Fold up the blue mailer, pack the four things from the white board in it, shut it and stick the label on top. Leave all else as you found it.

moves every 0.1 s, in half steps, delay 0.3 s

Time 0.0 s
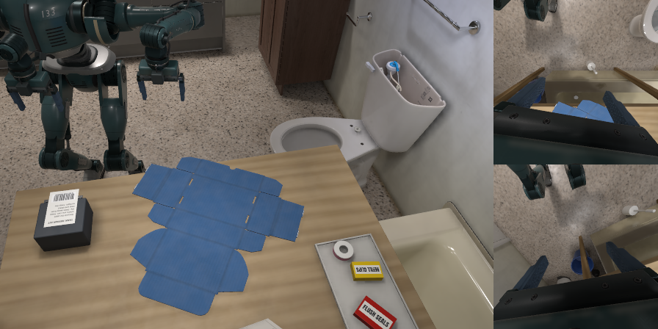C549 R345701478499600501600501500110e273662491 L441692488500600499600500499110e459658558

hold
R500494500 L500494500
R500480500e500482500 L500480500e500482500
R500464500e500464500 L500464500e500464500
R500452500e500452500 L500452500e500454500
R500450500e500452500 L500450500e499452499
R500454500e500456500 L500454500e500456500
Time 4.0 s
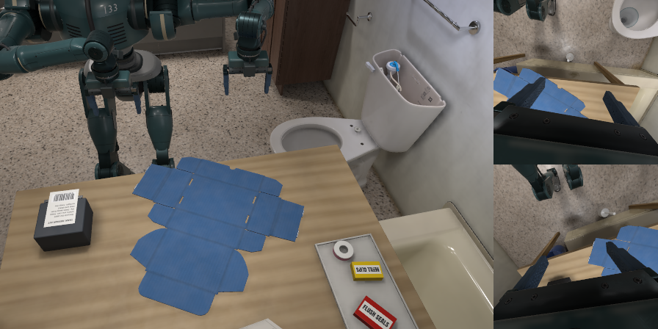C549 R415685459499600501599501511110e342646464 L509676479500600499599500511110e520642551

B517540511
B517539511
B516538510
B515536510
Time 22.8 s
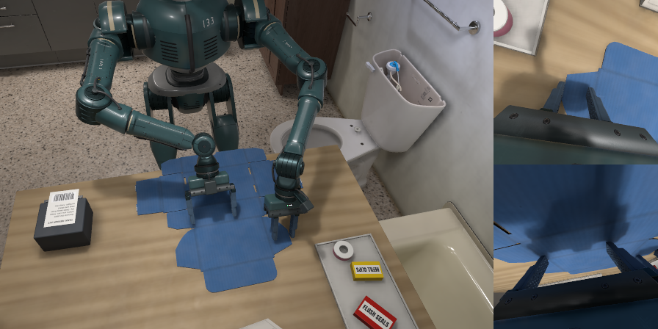C549 R484729397513581442597501523110e407659438 L533727383499590457404488476042e554659477

L484480497495502530500
L481474497493502526500
L476470494495502517500
L468470493
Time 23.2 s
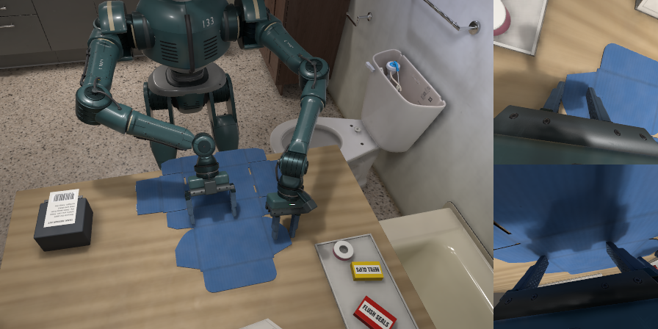C549 R484729397513581442597501523110e407659438 L533726383491589456405479477042e556660478

L464472492
L461478492
L468484491
L485486492500498503500
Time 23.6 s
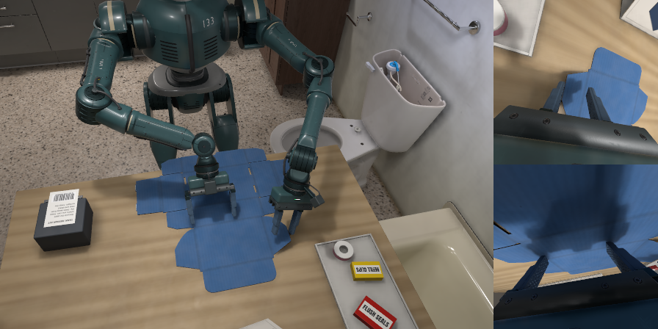C549 R484729397513581442597501523110e407659438 L532720383482587453407469478042e559659480

L521492503500498503500
L554502511499500504500
L560530513500500506500
L545558510500500506500
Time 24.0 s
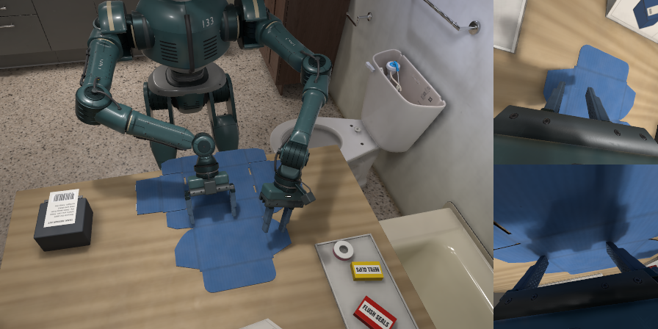C549 R484729397513581442597501523110e407659438 L525715382481586453408468478040e557657478

L521556503499500504500
L506536500499500504500
L497516497
hold
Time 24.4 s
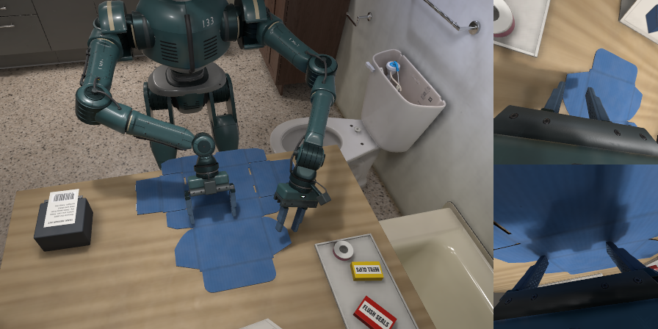C549 R484729397513581442597501523110e407659438 L535720384478585453409465478040e562661483

hold
hold
hold
hold
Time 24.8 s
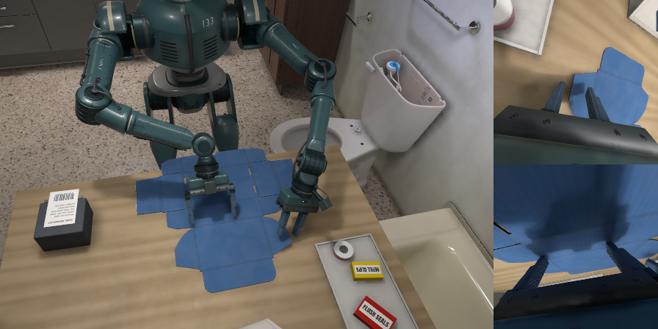C549 R484729397513581442597501523110e407659438 L536725384476585452410463479040e562663483

L500504497
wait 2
L501504499
hold
L501504499501500499500
L497510497503502487500
L494516495506502476500
L493518493508502470500
L494520495507502471500
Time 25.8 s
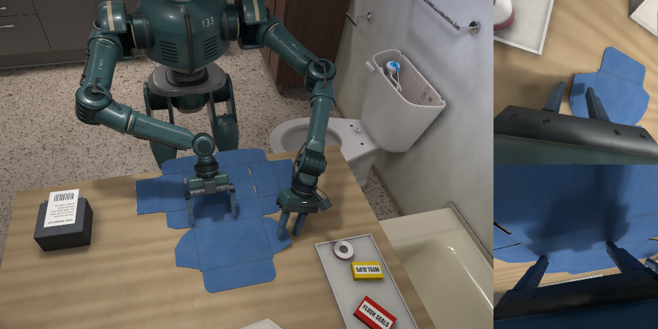C549 R484729397513581442597501523110e407659438 L536725384478585453409464478040e561663483

L495518493505502483500
hold
hold
hold
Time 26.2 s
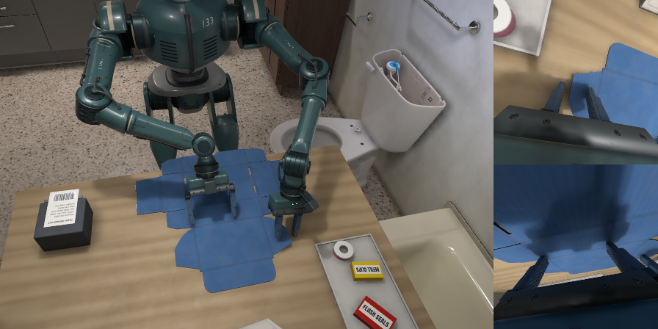C549 R484729397513581442597501523110e407659438 L535727384496590457404485478040e556660478

L494508495
L488504492
L477504490
L471504490
L480504493
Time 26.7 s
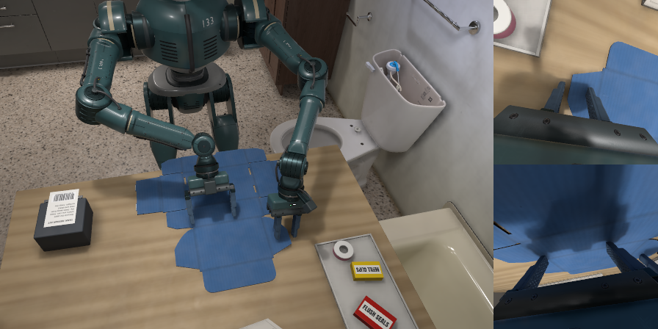C549 R484729397513581442597501523110e407659438 L535727384497591458403487478040e555660477

hold
hold
L484496497495502514500
L484488497493502526500
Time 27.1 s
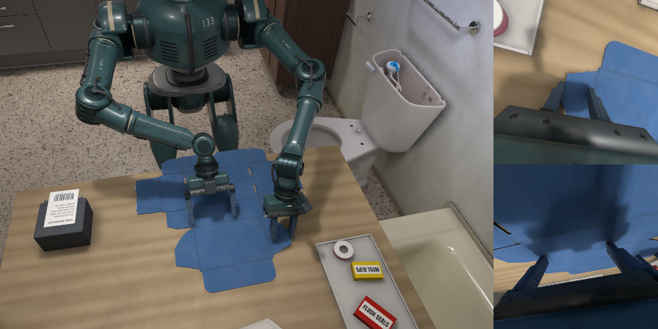C549 R484729397513581442597501522110e407659438 L532727383498591458403487478042e553660476

L484482497495502530500
L480478496495502527500
L476474494
L471472493498502509500
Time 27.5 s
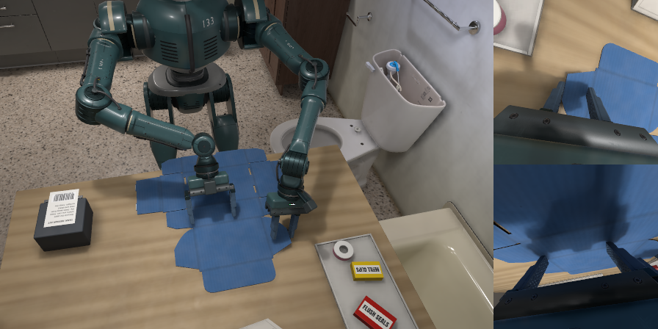C549 R484729397513581442597501522110e407659438 L532725383489589455405477478042e556660478

L467474492
L467480492
L473484492
L481488494e493486493
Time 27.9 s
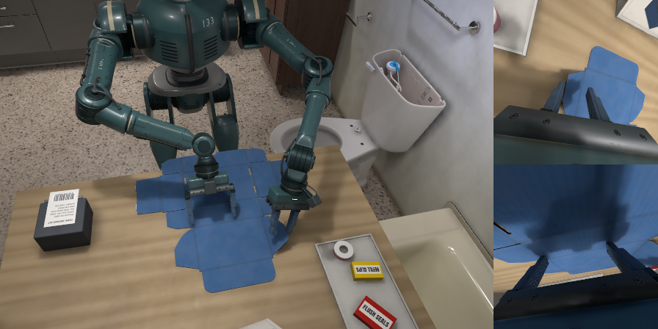C549 R484729397513581442597501522110e407659438 L529719382481586453407469479041e558659480

L517492502500500503500
L553500510500500506500
L563530513500500506500
L546558509500500506500
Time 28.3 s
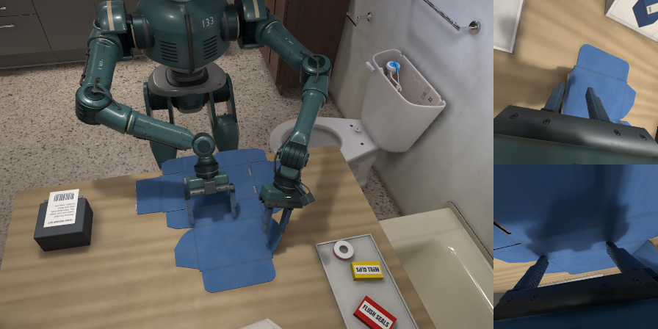C549 R484729397513581442597501522110e407659438 L524715381480586454407468480040e556657478

L521556503499500504500
L506536500499500504500
L497516497
hold
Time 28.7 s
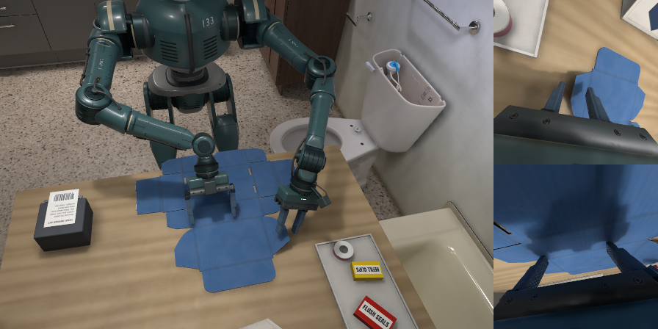C549 R484729397513581442597501522110e407659438 L535722384477585453409464480040e561661482

hold
hold
R498492517503498500500
R494464534500500500500
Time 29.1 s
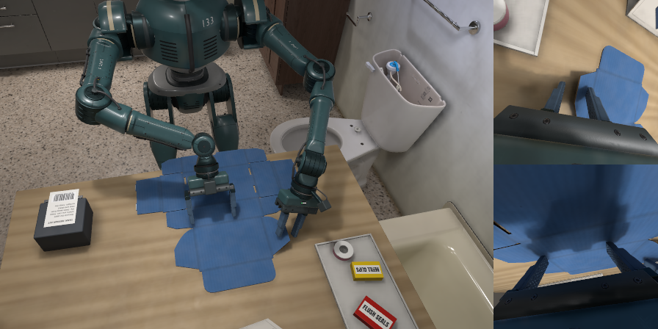C549 R484729397513581442597501522110e407659438 L535725384475585453409463480040e561663482

R488462562
R484484596501500499500 L500502500499500501500
R483502613 L496504499499500504500
R484502614503500500500 L491504498499500507500
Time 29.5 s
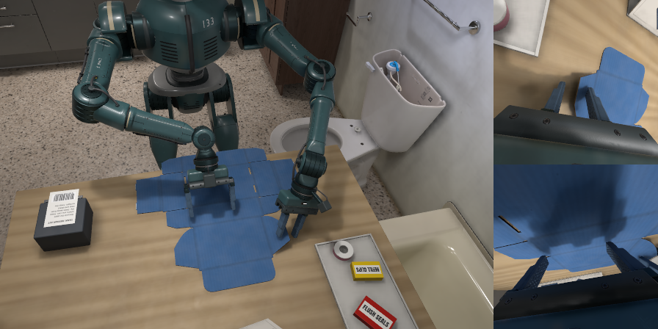C549 R483724402512581442598501522110e406657438 L535725383475585453409463480040e561663482

R483504616 L483504495498500509500
R484508609503502500500 L476504494498502511500
R489522576 L478492494495502517500
R495536539 L486482495494500524500
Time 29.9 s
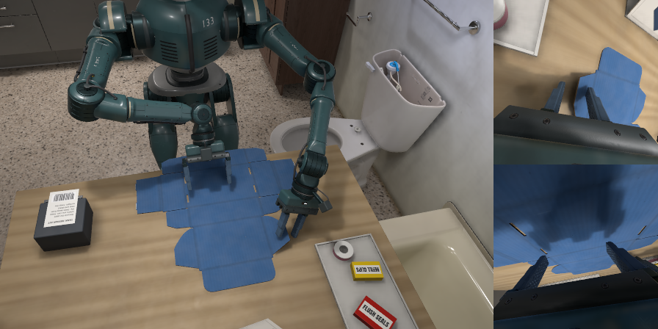C549 R480723426513581443598500522110e404656438 L535725383473584452411460480040e561664483

R498538517 L490478496494500522500
R498532509 L489480498497500516500
R498528506 L491488498498500509500
L497500497
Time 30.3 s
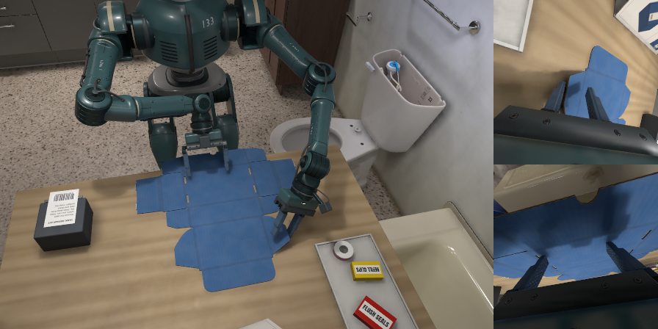C549 R478728440513582443598500521110e407660438 L531723382462578450417447482040e561666483

hold
hold
L485504508497500519460
L473504516493500532500
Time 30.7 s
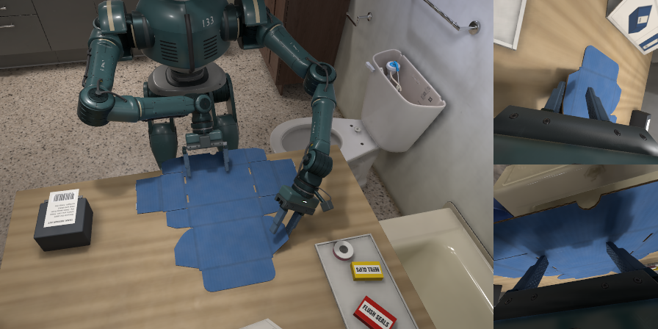C549 R478728440512580441598501521110e408661439 L530720382458575449420443483040e562667484

L485508514494500524500
L499508504
L507510501500500503500
L506504502497502500500
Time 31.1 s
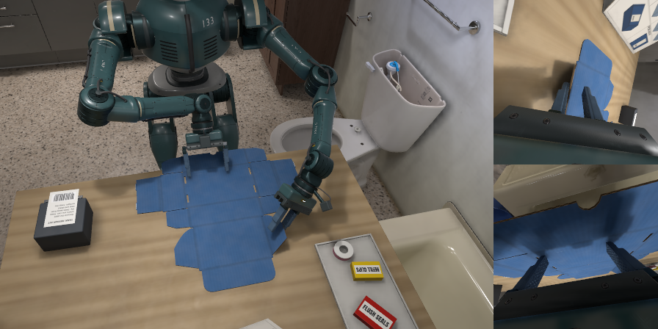C549 R478728440512580441598501521110e408661439 L526721385448567447428432485021e564671487

L499472513478514504500
L496438529458526505500
L494422543448536504500
L490424553446540498500
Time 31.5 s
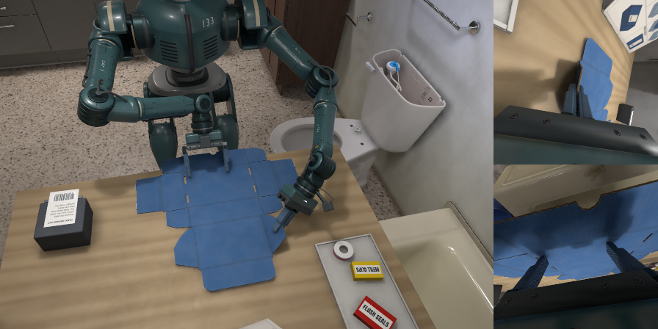C549 R478728440512580441598501521110e408661439 L528721385446564445430430488002e565673489

L487436560449542492500
L484446566450542487500
L483458570451542480500
L482466575452540476500
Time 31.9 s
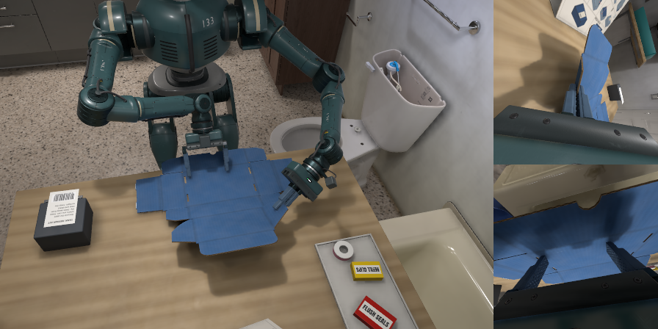C549 R478728440512580441598501522110e408661439 L527705394432540439432434532003e574678501

L482476575453538472500
L482486575454536467500
L482496575454530462500
L482506575454522459500
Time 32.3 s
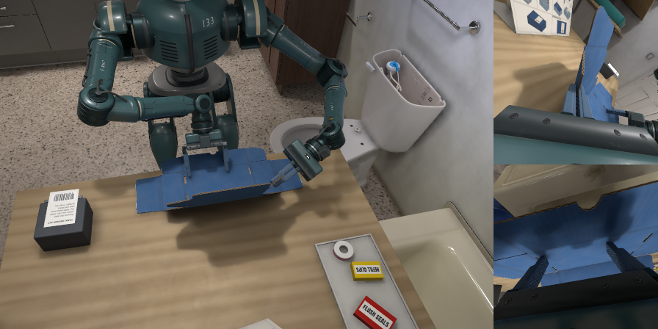C549 R478728440512580441598501521110e408661439 L525697409422529445437463569003e579682513

L480516573453512456500
L480526573455502454500
L480534571453496456500
L481540566455492457500
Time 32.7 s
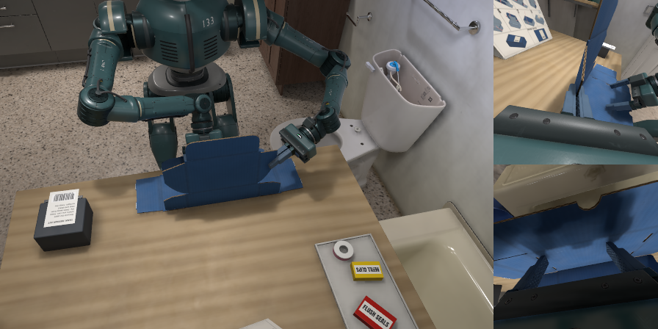C549 R478728440512580441598501521110e408661439 L522696425422532446446508584003e583681526

L486532546467494468500
L487524526479496481500
L491520516485498487500
L488520516488498487500e507474498
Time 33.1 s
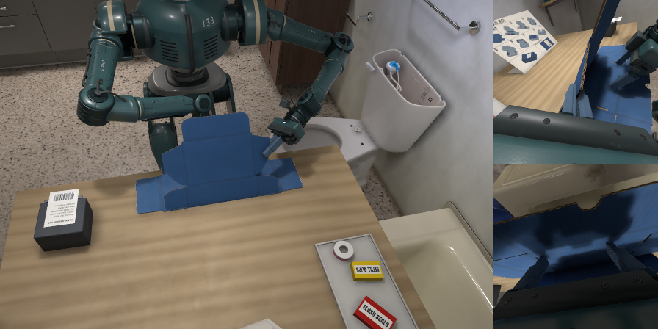C549 R478728440513580441597501522110e408661439 L520703439436532430449551570003e588675543

L488520516488498487500e511458488
L488518516487498488500e510458485
L491518516488498489500e506470487
L494514510494498492500
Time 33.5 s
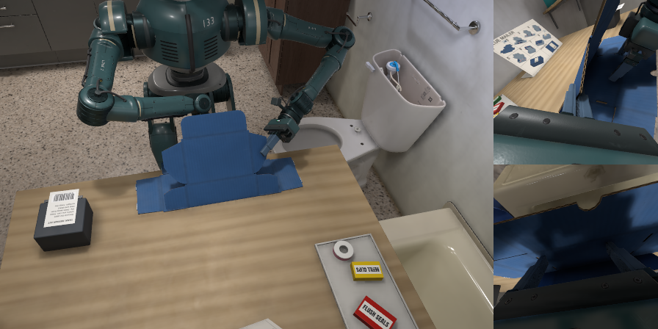C549 R478728440513580441597501523110e408661439 L519707443442529424452563561003e589671547

hold
hold
hold
R499526501507506501460 L498498493508504500538
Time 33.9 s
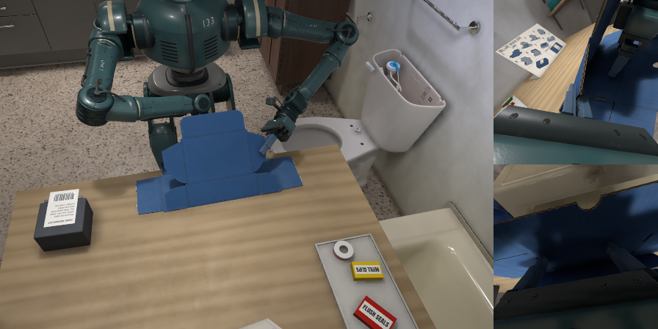C549 R478728440514580442597500524110e407661438 L518709446446525420453570554002e590665545

R499526501507506501460 L499492489516504503500
R499526501507504498460 L505488483520500504500
R500528500506504500460 L509486484520500507500
R500528500506502500460 L507484483520500507500
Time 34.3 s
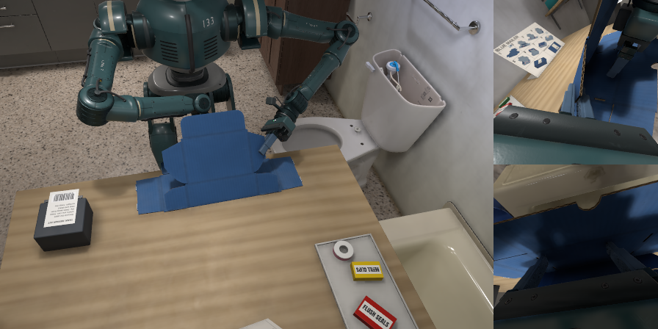C549 R478728440513580442597501523107e408660439 L517708445444528422454568557010e590665544

R500528500507502498460 L507486483520500507500
R500528500508500500461 L507486483520500507500
L512480468532502515500
L521472444551504524500
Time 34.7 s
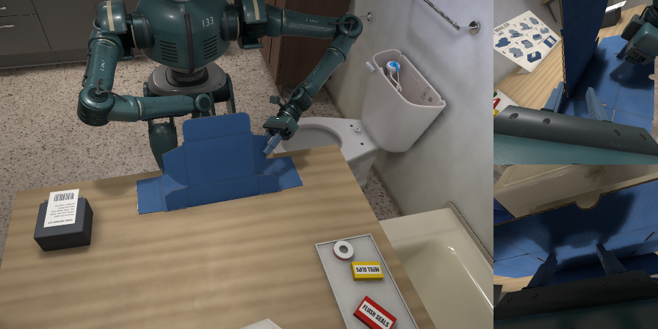C549 R477728441512580441598501522071e408661439 L518705442442536427451556566040e591657540

R501528499 L527470425565504529500
L528474418570502530500e471458397
L526488419567500530500e461472388
L528498420564498530500e452490388
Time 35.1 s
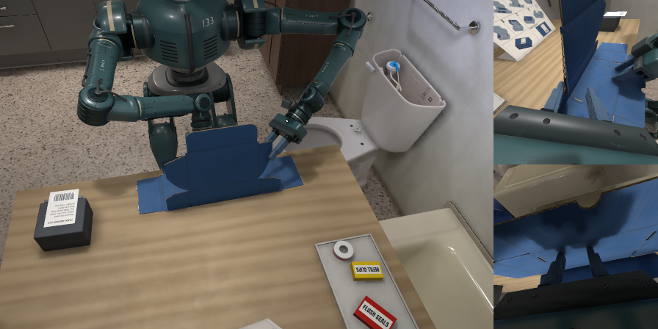C549 R477728441512581442598501521040e408661439 L521699434435548440447528580040e590648531

R503516497507502498506 L535496437554498527500e456506410
R502496494512510495500 L553480467535498518500e475502453
R506482490522522485500 L553476510515502498500e502492504
R513474482532538467500 L526484558497510473500e524476551
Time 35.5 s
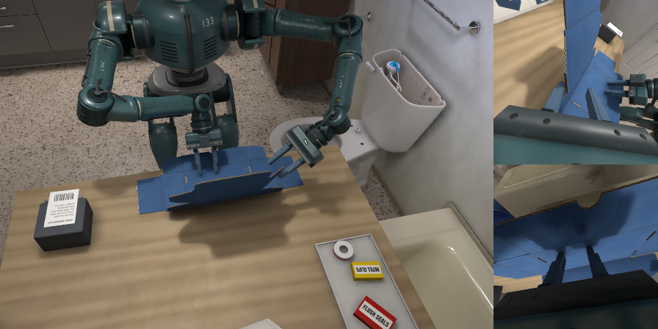C549 R477728441512581442598500521040e408661439 L527696417423555467447475581040e582642508

R516480482541552456500 L493500590486520455500e533470577
R517492478547560453500 L469514604483528447500e529474576
R520498478548560457500 L458526604484530443500e521486561
R521502476551562460500 L449530599487530443500e511486542
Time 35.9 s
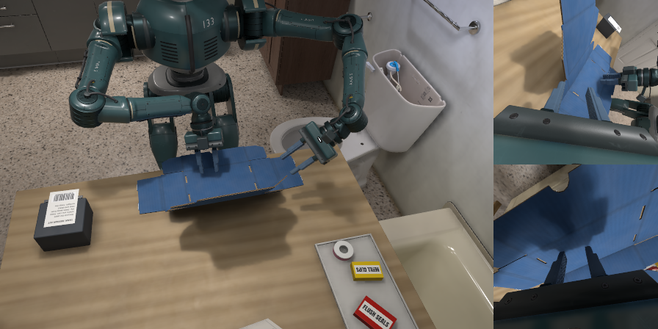C549 R479725438515588456598482498036e403661438 L534693423427563475448472581040e581640507

R520502478553562464500 L442532590490528448500e501486514
R518502476555562471500 L434538580493524451500e489474485
R520500478558562474500 L425544570496516453500e477476450
R520502478561562479500 L417548557496510459500e458472417
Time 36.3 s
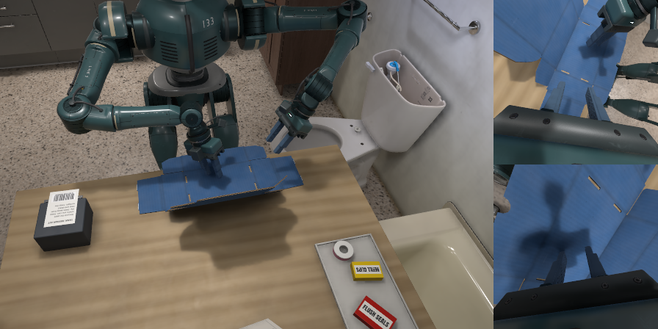C549 R483724434529594480576465446036e394669440 L525698445453586479462502592040e586636521

R516510479554552484500 L415552545495504463500
R512522487539536489500 L411554536494498468500
R507534493521520495500 L411556531491496471500
R503538497 L417558528490496472500
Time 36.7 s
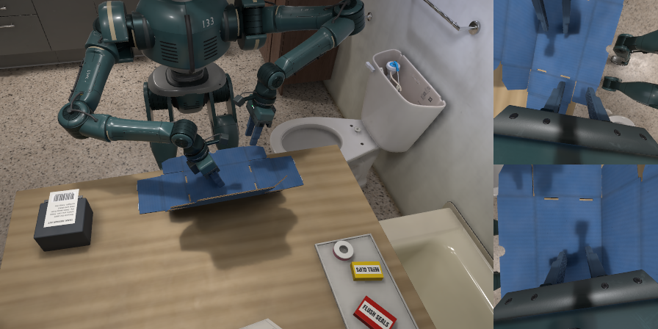C549 R488725429541591504536487408036e392677442 L508707459481596479475516595040e581631511

R501530501 L433562521484496475500
R499530501 L465568506478496483500
R499530501500500503500 L491560492475498492500e439548457
L504532477481500497500e475524483
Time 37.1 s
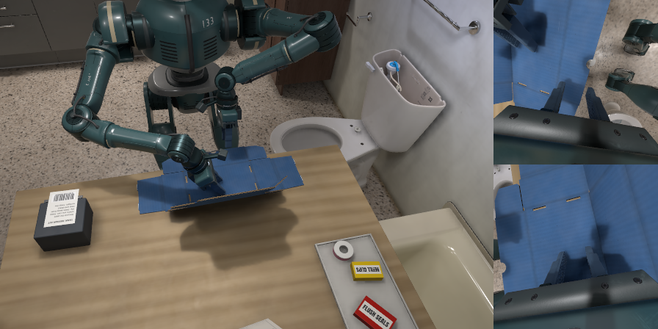C549 R489729427547588511523500403037e392681444 L490720466503596472478528593040e557627483

L508506467489500498500e494500498
L511498464
L509484468496500499500
L509458468491500498500
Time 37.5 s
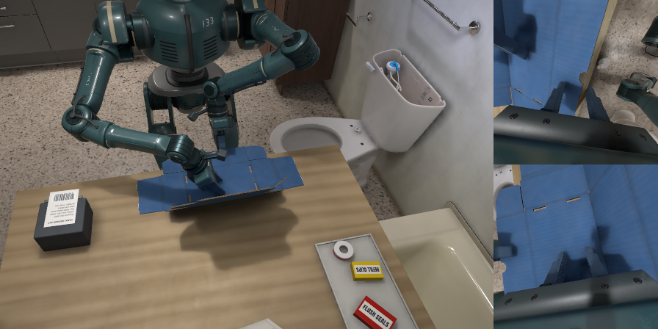C549 R489729427547587511523500403037e392682444 L488729464510590458479543588040e542636473

L508438464486500498500
L509436454480498496500
L511446443480498496500
L515460435e511470518
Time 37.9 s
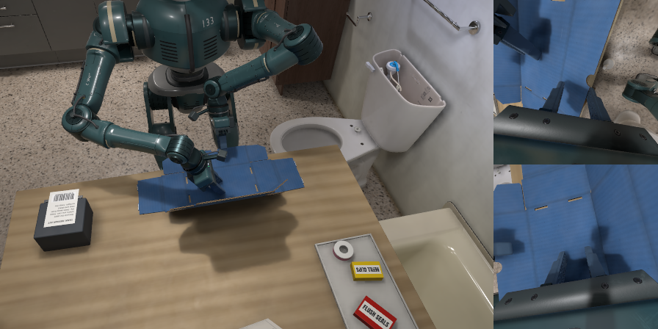C549 R489729426547587511523500403035e392682444 L489724460511589455480546586043e543632474

L519476431494500500500e517480517
L518494428e513496509
L520514432e508512500
L519530439
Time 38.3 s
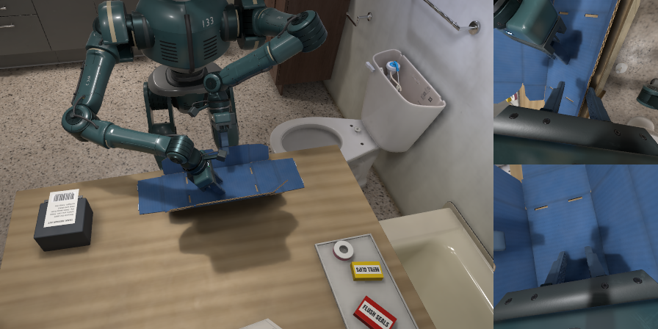C549 R489729426547587511523500403035e392682444 L491714449513584447481555581041e545625478

L512524465506500500500
L500498506519500503500
L492480536530498508500
L489484549535500509500
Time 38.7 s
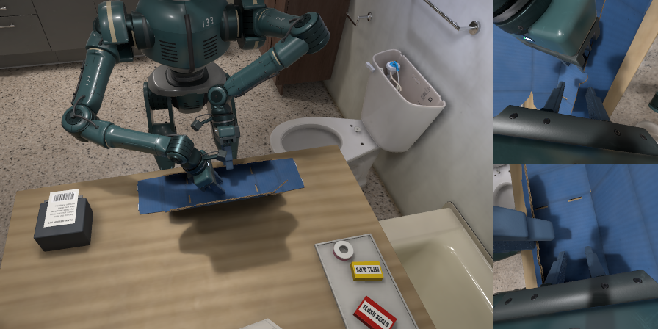C549 R489729426548587511523500403035e392682444 L494717437512584446480555581040e547626478

L488494553536500508500
L488504556536500508500
L489506546530500508500
L494504524
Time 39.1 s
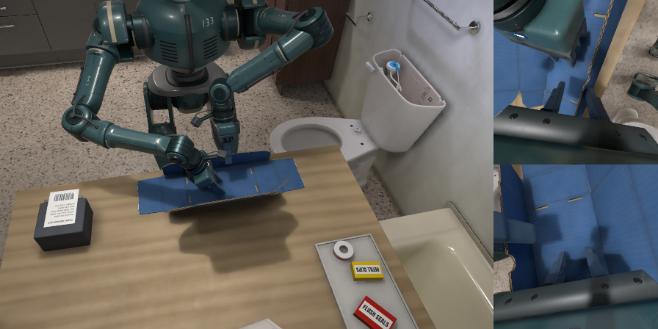C549 R489729426547587511523500403035e392682444 L492714444508593465478536591040e550624481

L498502506e499496501
Le497494500
hold
L506492508502500510460
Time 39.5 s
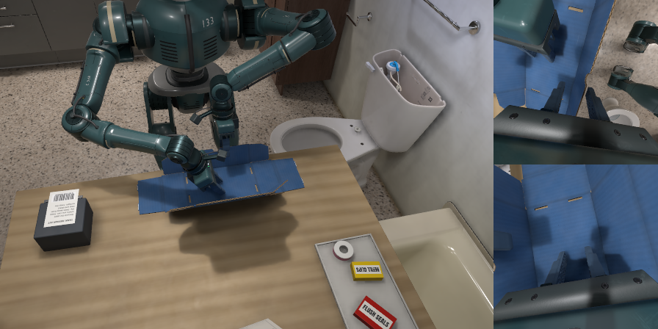C549 R489729426547587511523500403035e392682444 L490714452505598481477519595040e552625481

L513474530504502525500
L527472551504504538500
L543492563499506547500
L552514562493508550500e629562644
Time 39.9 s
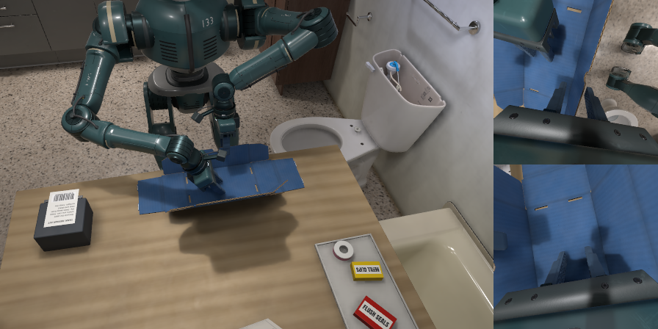C549 R489729426548587511523500403035e392682444 L491713454500598482476517596031e553625482

L558526552489506552500e610576665
L559532533486504552500
L556536518484502545500
L554536505484500539500e523578619
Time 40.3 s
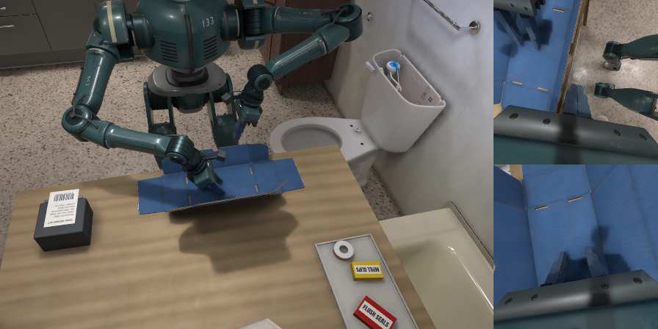C549 R489729426547587511523500403035e392682444 L500712467466592480477512597000e579633506

L552536496484500534500e509560589
Re504512504 L553538486487500523500e501538549
L547532472492502515500
L534514455
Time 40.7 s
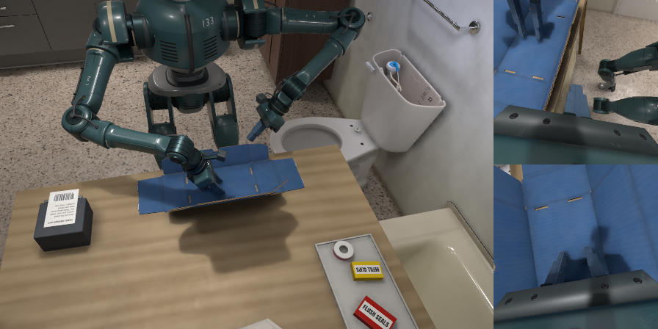C549 R489729426547587511523500403035e392682444 L512719470438573471473514595000e591650537

L519494439501502501500
L506480436507504501500
L495480439513506501500
L477480442514506502500
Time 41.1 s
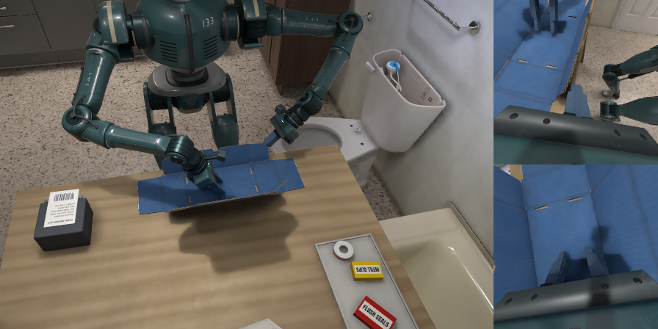C549 R489729426547587511523500403035e392682444 L521723463431565468472516595000e591655541

L461482447513506503500
L450490463513506503500
L442498478511504502500e482490436
L439506497507502501500
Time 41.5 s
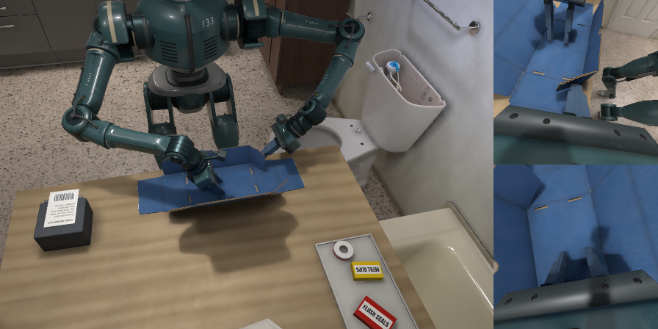C549 R489729426547587511523500403035e392682444 L518719451429567477476508597000e589654528

L455508505504500501500
L509502502501500501500
L561494495
L589492496504502496500
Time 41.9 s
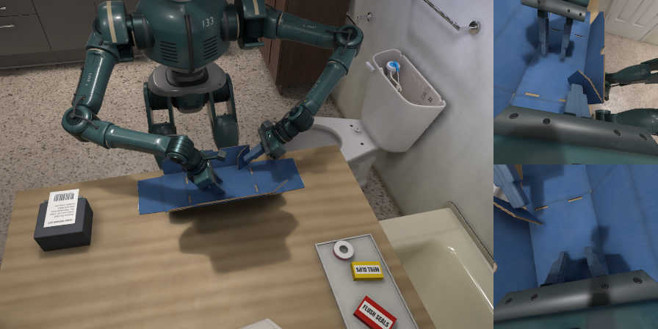C549 R489729426547587511523500403035e392682444 L506719448428567484478500598000e585653514

L593494495508502491500
L586496467511502488500
L579500439511504488500e481490449
L566508417507504493500e472498427
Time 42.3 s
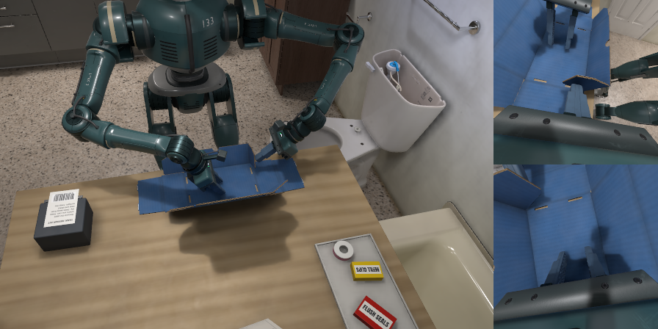C549 R489729426547587511523500403035e392682444 L518717447429569486479499598000e587653519

L557518409504502498500e463512419
L548528406503500503500
L537530404499500507500
L506532415497498513500
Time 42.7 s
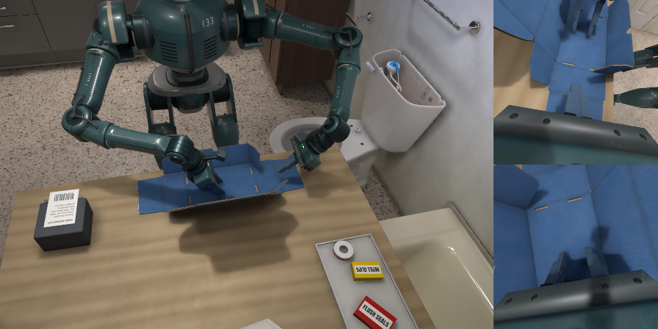C549 R489729426547587511523500403035e392682444 L534718434433574491481494598000e584652511

L478532435497498513500
L459520474498498509500
L452504511497498503500
L464486538489494498500
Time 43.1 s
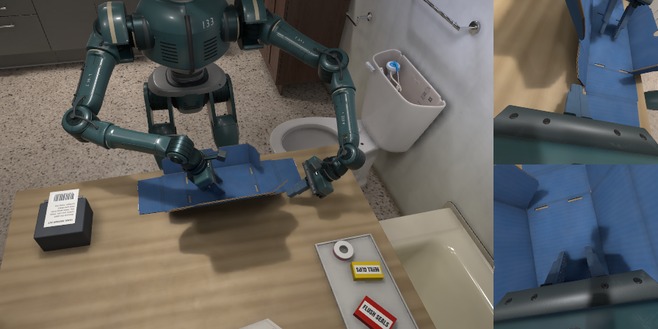C549 R489729426547587511523500403035e392682444 L538723415428568491482493598000e572661493

L472474550480492496500
L459472546476490494500
L450472533473488495500
L439478515470488495500e522476541
